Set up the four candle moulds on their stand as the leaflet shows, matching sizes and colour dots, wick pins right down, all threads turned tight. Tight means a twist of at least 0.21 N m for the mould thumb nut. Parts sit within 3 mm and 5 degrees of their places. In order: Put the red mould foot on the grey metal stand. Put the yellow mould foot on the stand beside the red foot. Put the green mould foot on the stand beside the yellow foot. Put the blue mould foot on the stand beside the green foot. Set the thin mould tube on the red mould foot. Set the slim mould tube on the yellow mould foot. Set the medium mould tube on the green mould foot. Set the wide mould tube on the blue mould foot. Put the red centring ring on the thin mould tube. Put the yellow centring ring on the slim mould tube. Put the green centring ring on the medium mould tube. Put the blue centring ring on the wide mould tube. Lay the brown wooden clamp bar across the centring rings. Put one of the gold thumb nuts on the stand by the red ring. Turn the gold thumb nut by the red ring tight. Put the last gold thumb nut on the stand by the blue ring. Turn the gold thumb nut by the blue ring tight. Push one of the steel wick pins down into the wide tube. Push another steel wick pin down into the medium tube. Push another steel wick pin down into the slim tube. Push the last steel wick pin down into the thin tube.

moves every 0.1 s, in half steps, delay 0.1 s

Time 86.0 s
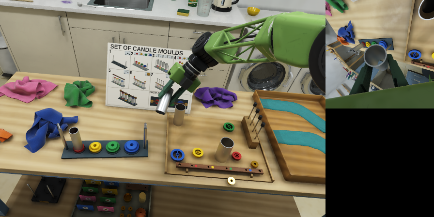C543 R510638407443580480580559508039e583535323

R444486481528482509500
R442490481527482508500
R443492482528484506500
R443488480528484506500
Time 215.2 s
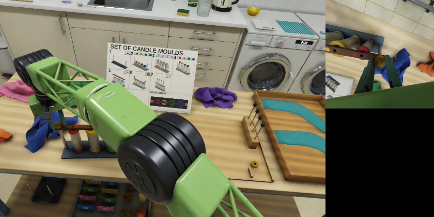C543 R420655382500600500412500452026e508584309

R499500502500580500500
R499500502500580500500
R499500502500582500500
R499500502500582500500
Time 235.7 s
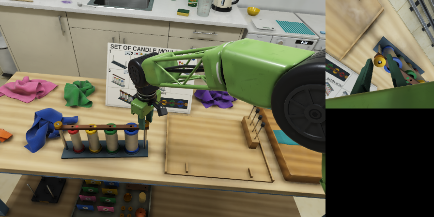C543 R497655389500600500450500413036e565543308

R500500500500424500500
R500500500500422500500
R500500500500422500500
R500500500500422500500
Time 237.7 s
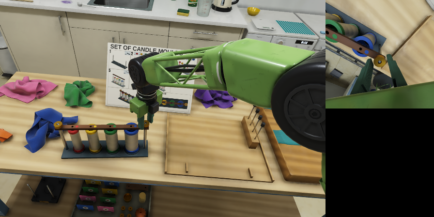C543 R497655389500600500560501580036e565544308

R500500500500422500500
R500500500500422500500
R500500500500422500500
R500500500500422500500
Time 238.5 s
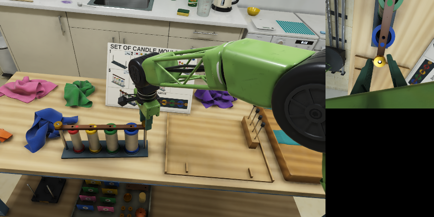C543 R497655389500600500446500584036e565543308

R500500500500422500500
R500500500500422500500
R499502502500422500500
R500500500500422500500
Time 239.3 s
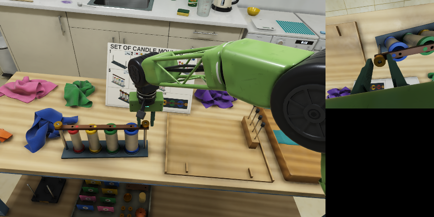C543 R497655389500600500401500486036e564544308

R500500500500500500486
hold
hold
hold
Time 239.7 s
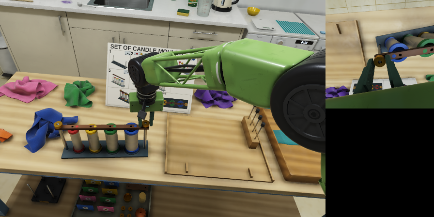C543 R497655389500600500401500485027e564544308

R500500500500504500500
R500500500500528500494
R500500500500558500500
R500500500500574500500
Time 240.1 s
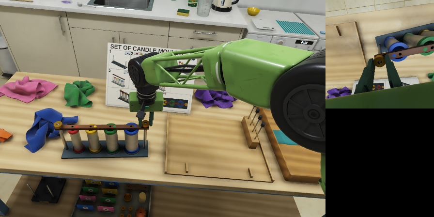C543 R497655389500600500400500494027e564544308

R500500500500578500500
R500500500500578500500
R500500500500578500500
R500500500500578500500
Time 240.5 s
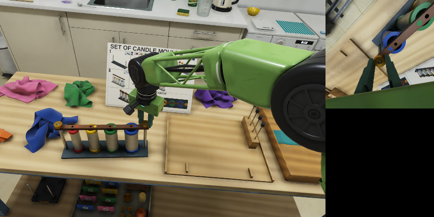C543 R497655389500600500414500550027e565544308

R500500500500578500500
R500500500500578500500
R500500500500576500500
R500500500500576500500
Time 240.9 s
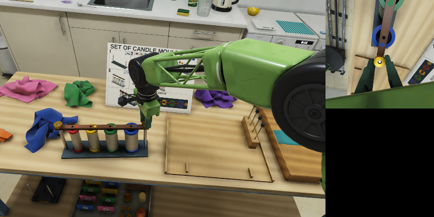C543 R497655389500600500458500591027e565544308

R500500500500578500500
R500500500500578500500
R500500500500578500500
R500500500500578500500
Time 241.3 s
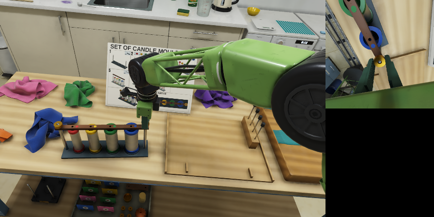C543 R497655389500600500516500599027e565543308

R500500500500578500500
R500500500500578500500
R500500500500576500500
R500500500500576500500
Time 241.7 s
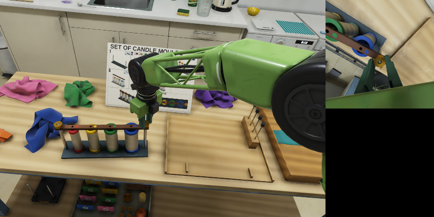C543 R497655389500600500570500572027e565543308

R500500500500578500500
R500500500500578500500
R500500500500578500500
R500500500500578500500
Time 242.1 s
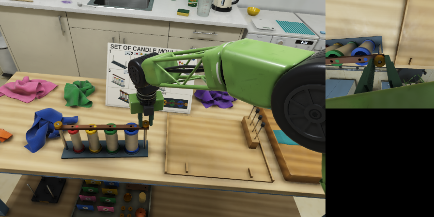C543 R497655389500600500598500520027e564544308

R500500500500578500500
R500500500500578500500
R500500500500578500500
R500500500500578500500
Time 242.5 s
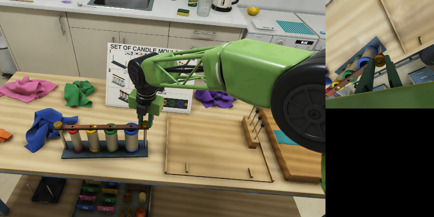C543 R497655389500600500592500460027e564544308

R500500500500576500500
R500500500500576500500
R500500500500578500500
R500500500500578500500
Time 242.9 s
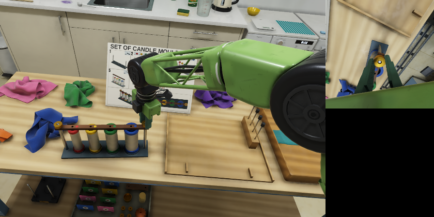C543 R497655389500600500553500415027e564544308

R500500500500578500500
R500500500500578500500
R500500500500578500500
R500500500500578500500
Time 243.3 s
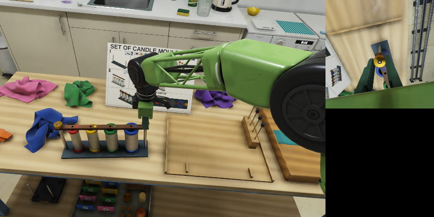C543 R497655389500600500495500400027e564544308

R500500500500576500500
R500500500500562500500
R500500500500532500500
hold
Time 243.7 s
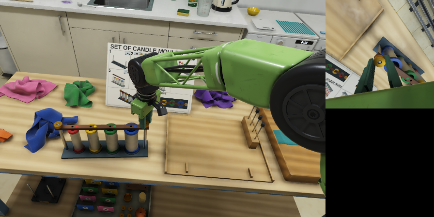C543 R497655389500600500443500418027e564544309

hold
R500500500500500500510
hold
hold
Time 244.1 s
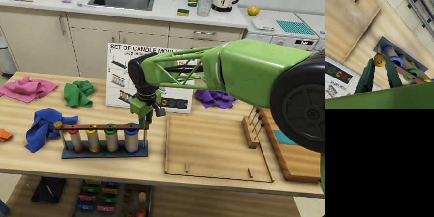C543 R497655389500600500440500420027e564544309

hold
R500500500500498500500
R501500498500486500500
R501498498500468500500
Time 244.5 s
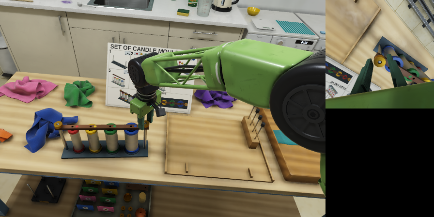C543 R497655389500600500441500419037e564544309

R500498500500448500500
R500500500500430500500
R500500500500422500500
R500500500500420500500
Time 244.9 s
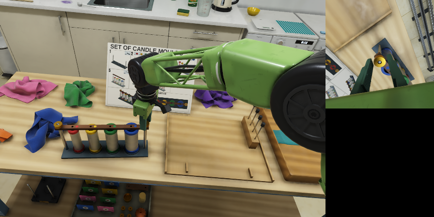C543 R497655389500600500475500403037e564544308

R500500500500420500500
R500500500500422500500
R500498500500422500500
R500500500500420500500
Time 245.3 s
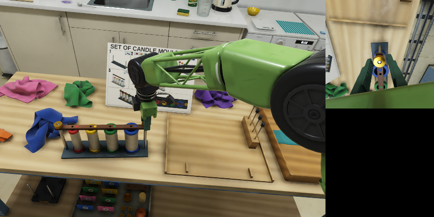C543 R497655389500600500536500407037e564544308

R500500500499420502500
R500500500499422502500
R502500501500422500500
R500500500500420500500
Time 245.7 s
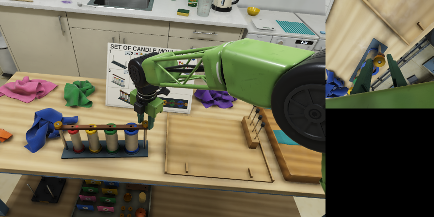C543 R497655389500600500583500445037e565544308

R500500500500420500500
R500500500500422500500
R500500500500422500500
R500500500500420500500
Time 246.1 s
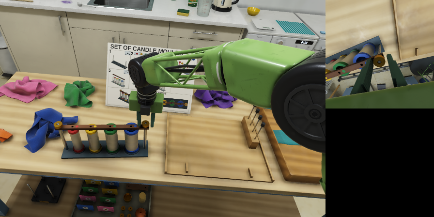C543 R497655389500600500600500503037e565544308

R500500500500420500500
R500500500500422500500
R500500500500422500500
R500500500500420500500
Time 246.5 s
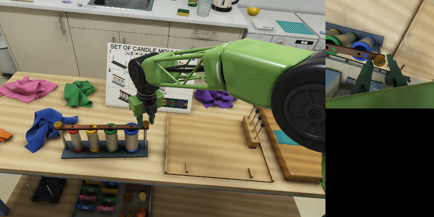C543 R497655389500600500580500560037e565544308

R500500500500420500500
R500500500500420500500
R500500500500422500500
R500500500500422500500
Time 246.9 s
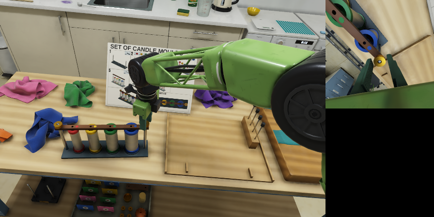C543 R497655389500600500529500596037e565544308

R500500500500420500500
R500500500500420500500
R500500500500422500500
R500500500500422500500
